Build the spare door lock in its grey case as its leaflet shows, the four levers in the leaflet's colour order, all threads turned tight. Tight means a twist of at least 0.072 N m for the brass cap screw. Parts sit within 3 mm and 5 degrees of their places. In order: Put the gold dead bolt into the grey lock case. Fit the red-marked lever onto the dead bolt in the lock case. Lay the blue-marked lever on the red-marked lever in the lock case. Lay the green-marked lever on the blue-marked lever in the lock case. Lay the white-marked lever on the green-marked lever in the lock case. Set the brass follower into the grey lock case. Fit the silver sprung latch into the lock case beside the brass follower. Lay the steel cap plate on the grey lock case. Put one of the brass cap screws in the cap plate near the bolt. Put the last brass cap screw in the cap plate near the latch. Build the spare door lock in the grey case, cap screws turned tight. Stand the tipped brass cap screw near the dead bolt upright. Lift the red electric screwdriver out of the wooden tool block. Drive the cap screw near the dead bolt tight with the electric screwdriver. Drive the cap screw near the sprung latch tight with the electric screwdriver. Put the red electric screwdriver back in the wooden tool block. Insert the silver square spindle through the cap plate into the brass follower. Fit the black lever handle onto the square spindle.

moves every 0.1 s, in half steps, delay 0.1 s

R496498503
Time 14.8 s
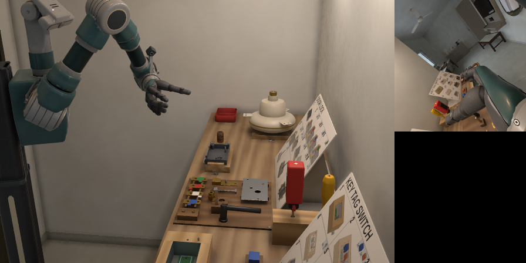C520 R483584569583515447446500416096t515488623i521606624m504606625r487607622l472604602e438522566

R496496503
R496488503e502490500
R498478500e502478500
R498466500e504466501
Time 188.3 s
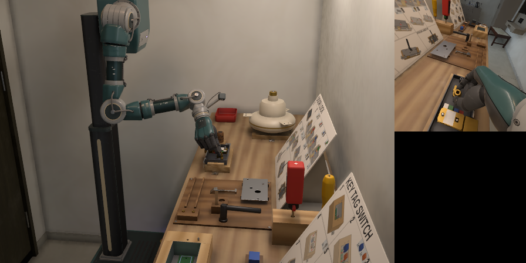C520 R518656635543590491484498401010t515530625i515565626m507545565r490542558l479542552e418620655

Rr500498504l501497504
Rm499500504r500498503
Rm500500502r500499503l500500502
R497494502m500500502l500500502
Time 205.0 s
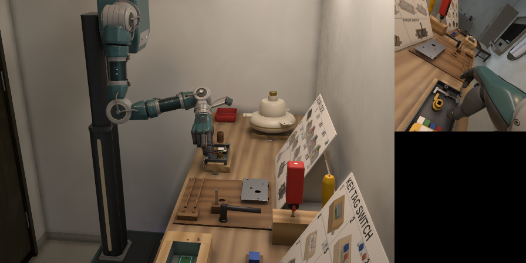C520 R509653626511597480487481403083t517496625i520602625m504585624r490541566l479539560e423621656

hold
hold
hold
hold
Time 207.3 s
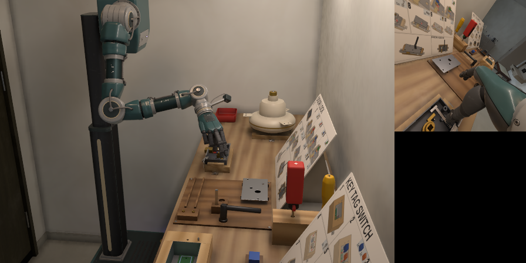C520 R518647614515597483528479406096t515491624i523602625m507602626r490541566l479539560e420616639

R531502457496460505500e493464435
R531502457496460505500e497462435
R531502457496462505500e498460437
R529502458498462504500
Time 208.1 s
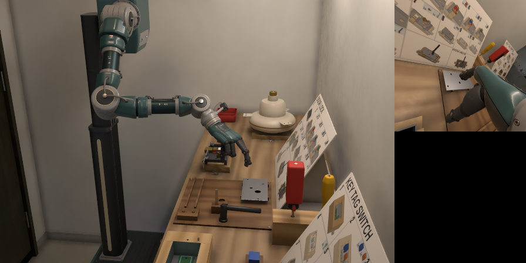C520 R531649595514598488574482435096t515491624i523602625m507602626r490541566l479539560e421601615

R528506461503462510500
R530506460503462510500
R529506458503462510500
R528506456503462510500
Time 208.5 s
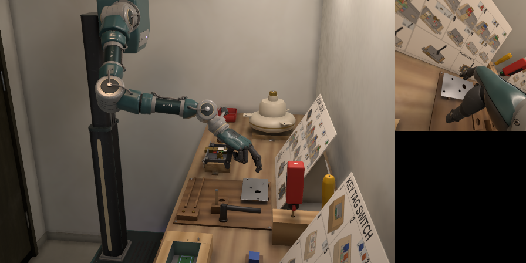C520 R537651587509599494590489457096t515491624i523602625m507602626r490541566l479539560e427591606

R528510456503464510500
R530514453505468509500
R531516454505472509500
R521510472505482504500
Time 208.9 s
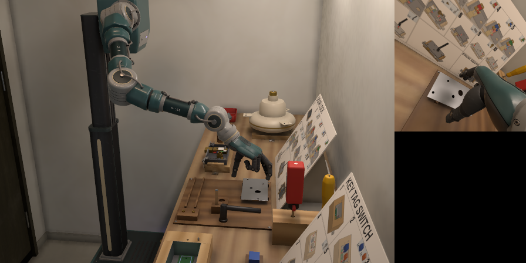C520 R543654577504600498598496480096t515491624i523602625m507602626r490541566l479539560e438583601

hold
R498498504
hold
hold
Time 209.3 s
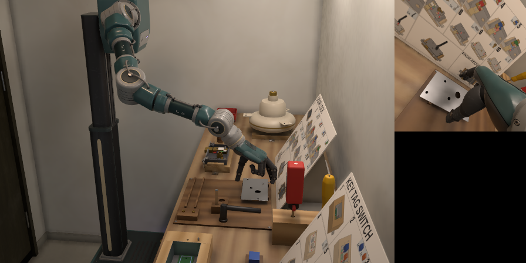C520 R545655574503600500599497485096t515491624i523602625m507602626r490541566l479539560e445583603

R499518503498498501500
R499538503499498503500
R499544503
R499534503
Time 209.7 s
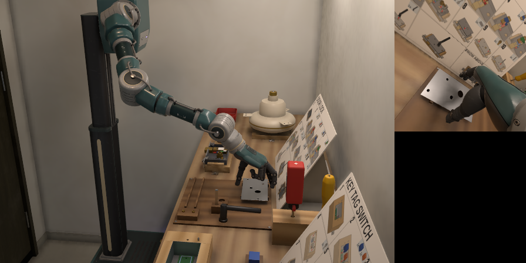C520 R545660574501600500599499486096t515491624i523602625m507602626r490541566l479539560e447585605

R498518504
hold
hold
hold
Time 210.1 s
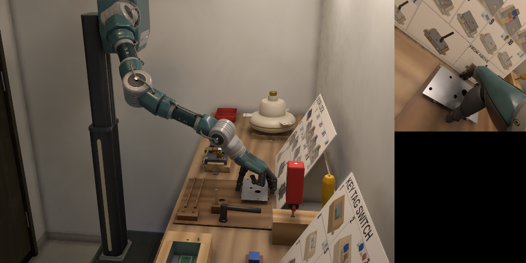C520 R545663574501600500599499486096t515491624i523602625m507602626r490541566l479539560e449587607

hold
R498496504
hold
hold
R497496502
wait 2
Rt500504501i500499500m500498500
Rt500506501i500496500m500496500
Rt500506500m500496500
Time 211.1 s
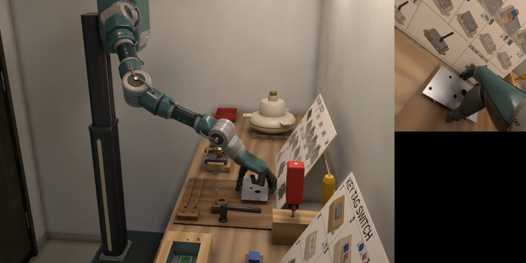C520 R545663574501600500599499486094t515493624i523601626m507601625r490541566l479539560e449587607

Ri500496500m500495500
Rt500503500i500496500m500495500
Rt500504500i500496500m500495500
Rt500505500i500496500m500495500
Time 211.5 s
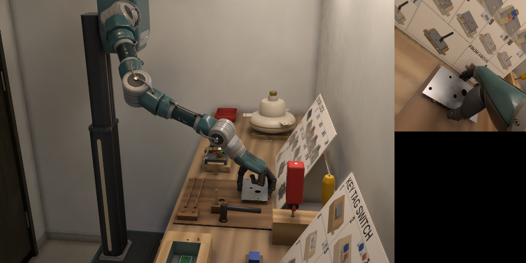C520 R545663574501600500599499486081t515499625i523595626m507595625r490541566l479539560e449587607

Rt499500500i500501500m499500500
Rt500506501i500498501m500497500l500500499
Rt500513501i500494501m500494500r500500497l500500497
Rt501519501i500491501m500491500l501500497
hold
Rm500491499r500500497l501501497
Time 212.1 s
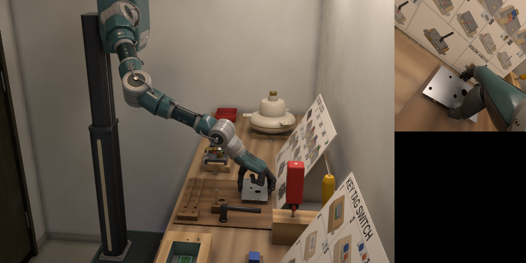C520 R545663574501600500599499486078t515501625i524594626m507594626r490540563l479539557e449587607

hold
Rr500500497
Rr500500497l500500498
R494484510
R490460522r500501497l500500498
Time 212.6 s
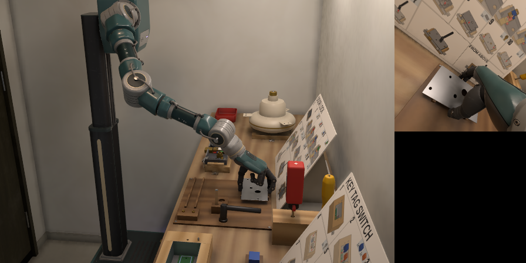C520 R545663574501600500599499486078t515501625i524594626m507594625r490540560l479540554e449587607

R478442543
R467440570
R454452593r499501499l500501499
R451464607
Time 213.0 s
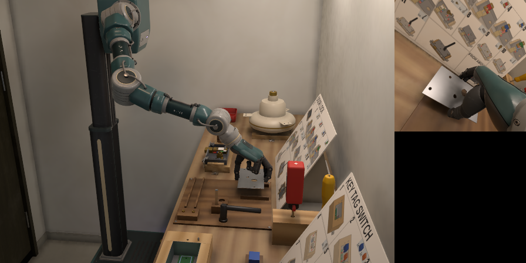C520 R541655581501600499599499486078t515501625i524594626m507594625r491541557l479540552e439583601

R448476611
R449482612r500501499l500501499
R448484611503500501500
R448486611
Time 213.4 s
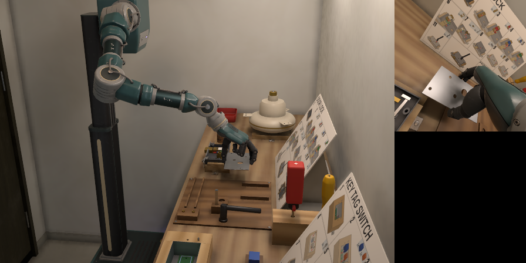C520 R531649603501600499599498486078t515501625i524594626m507594625r490542556l478541551e427580598

R450492605
R454502600e476516511
R462514582
R473524557
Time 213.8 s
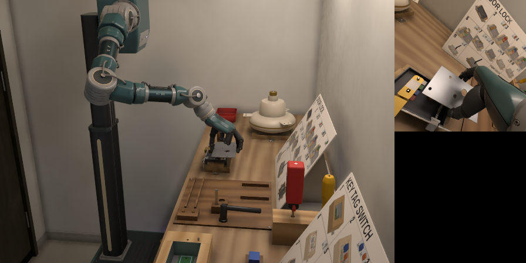C520 R522648624501600500599499486078t515501625i524594626m507594625r490543556l478542551e420583600

R483524531
R494512513
R498502504500498500500
hold
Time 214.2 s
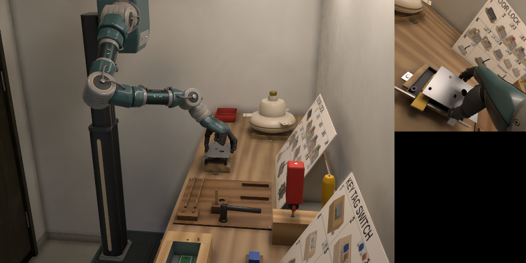C520 R518652631501600500599499486078t515501625i524594626m507594625r490543556l478542551e418587603

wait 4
R499498503
hold
hold
hold
R495498515503502501500
R493498527505502501500
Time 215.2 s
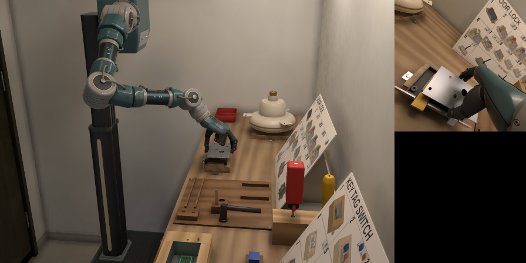C520 R518653631501600500599499487078t515501625i524594626m507594625r490543556l478542551e418586603

R489502534
R492504530
R492506523
R496504514
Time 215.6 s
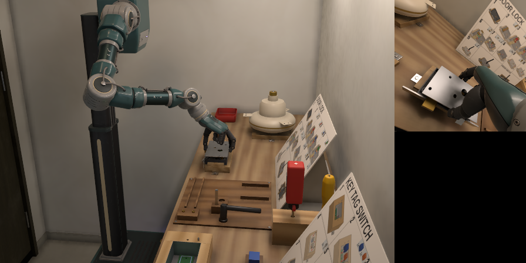C520 R517653637500600502599500486078t515501625i524594626m507594625r490543556l478542551e418589605

R497502506
hold
hold
R498500504501500502500
